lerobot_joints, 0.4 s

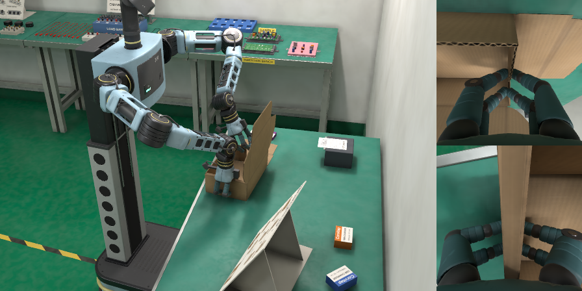R joints 83 33 -115 89 83 -62 -29, 470 -153 9, 0 -2 -100, 3 100 -2, 9, tips 19 -9 107, 19 16 106, -19 16 106, -19 -9 106. L joints 92 31 -120 113 48 -63 8, 473 91 72, 45 -1 -89, 2 100 0, 0, tips 18 7 131, 19 -7 130, -19 -8 132, -19 2 128. Torso joints 753. Base. Camera 1016 -1607 1193, -31 79 -53, 94 35 -2
{"right_j1.pos": 82.6, "right_j2.pos": 32.9, "right_j3.pos": -114.7, "right_j4.pos": 89.4, "right_j5.pos": 82.8, "right_j6.pos": -62.5, "right_j7.pos": -28.6, "right_grip.pos": 8, "right_thumb_x.pos": 18.7, "right_thumb_y.pos": -9.0, "right_thumb_z.pos": 106.8, "right_index_x.pos": 18.6, "right_index_y.pos": 15.9, "right_index_z.pos": 106.4, "right_middle_x.pos": -18.6, "right_middle_y.pos": 15.6, "right_middle_z.pos": 106.3, "right_ring_x.pos": -18.6, "right_ring_y.pos": -9.2, "right_ring_z.pos": 106.2, "left_j1.pos": 91.5, "left_j2.pos": 31.1, "left_j3.pos": -120.2, "left_j4.pos": 113.2, "left_j5.pos": 48.3, "left_j6.pos": -62.9, "left_j7.pos": 7.6, "left_grip.pos": 0, "left_thumb_x.pos": 18.1, "left_thumb_y.pos": 6.5, "left_thumb_z.pos": 130.8, "left_index_x.pos": 18.6, "left_index_y.pos": -7.4, "left_index_z.pos": 130.3, "left_middle_x.pos": -18.6, "left_middle_y.pos": -7.9, "left_middle_z.pos": 131.9, "left_ring_x.pos": -18.6, "left_ring_y.pos": 2.2, "left_ring_z.pos": 128.0, "t1.pos": 753.3, "forward.pos": 0.0, "left.pos": 0.0, "turn_left.pos": 0.0}

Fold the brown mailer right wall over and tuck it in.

{"right_j1.pos": 82.8, "right_j2.pos": 32.9, "right_j3.pos": -114.7, "right_j4.pos": 89.9, "right_j5.pos": 82.6, "right_j6.pos": -62.8, "right_j7.pos": -28.2, "right_grip.pos": 0, "right_thumb_x.pos": 18.7, "right_thumb_y.pos": 3.1, "right_thumb_z.pos": 97.3, "right_index_x.pos": 18.6, "right_index_y.pos": -3.1, "right_index_z.pos": 92.4, "right_middle_x.pos": -18.6, "right_middle_y.pos": -3.4, "right_middle_z.pos": 92.3, "right_ring_x.pos": -18.6, "right_ring_y.pos": 8.4, "right_ring_z.pos": 90.8, "left_j1.pos": 91.3, "left_j2.pos": 31.0, "left_j3.pos": -120.3, "left_j4.pos": 112.9, "left_j5.pos": 48.2, "left_j6.pos": -62.6, "left_j7.pos": 7.6, "left_grip.pos": 0, "left_thumb_x.pos": 18.2, "left_thumb_y.pos": -2.7, "left_thumb_z.pos": 126.7, "left_index_x.pos": 18.6, "left_index_y.pos": 6.1, "left_index_z.pos": 123.9, "left_middle_x.pos": -18.6, "left_middle_y.pos": 8.2, "left_middle_z.pos": 124.2, "left_ring_x.pos": -18.6, "left_ring_y.pos": -6.2, "left_ring_z.pos": 124.8, "t1.pos": 753.8, "forward.pos": -0.1, "left.pos": -0.1, "turn_left.pos": 0.0}
